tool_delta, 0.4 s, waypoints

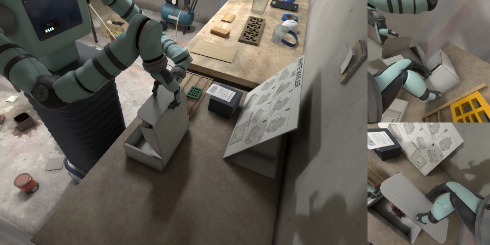R -37 432 476, -27 95 13, 86 30 -40, 46, tips 13 10 104, 17 69 105, 4 69 105. L -29 595 631, -11 88 -45, 20 47 86, 46, tips 13 -10 105, 18 -69 106, 3 -69 105. Base. Camera 665, 4 75 66, 100 -6 0

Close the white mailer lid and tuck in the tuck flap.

R499471534480500500499t500499500i501500500m500499500 L500506510496500500485t500500500i500520496m500500500 B500500500
